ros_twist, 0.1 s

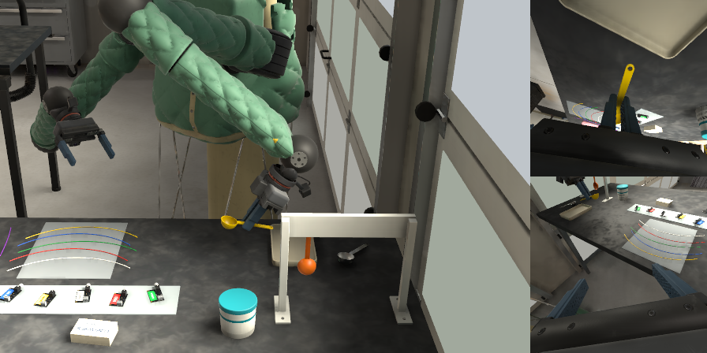R 513 -17 116, 20 83 -52, 98 -16 13, 110. L 500 508 90, 38 -40 -83, 66 75 -6, 9. Camera 1632 1374 900, -73 -53 -43, -59 80 2

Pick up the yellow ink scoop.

right_twist: {linear: {x: 0.000, y: 0.001, z: 0.000}, angular: {x: 0.00, y: 0.00, z: 0.00}}
right_gripper: {position: 0.110}
left_twist: {linear: {x: 0.125, y: -0.061, z: -0.072}, angular: {x: 0.34, y: 0.10, z: -0.48}}
left_gripper: {position: 0.000}
